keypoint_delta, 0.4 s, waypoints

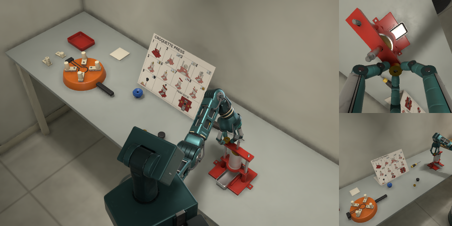R 228 1328 1078, 0 100 0, -95 0 33, 27, tips 0 -23 152, 19 11 151, -18 11 152. Base. Camera 1537, -1 73 68, 100 1 0

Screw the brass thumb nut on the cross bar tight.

R500499500501501539500501458t500499500i500500500m499500500 B500500500
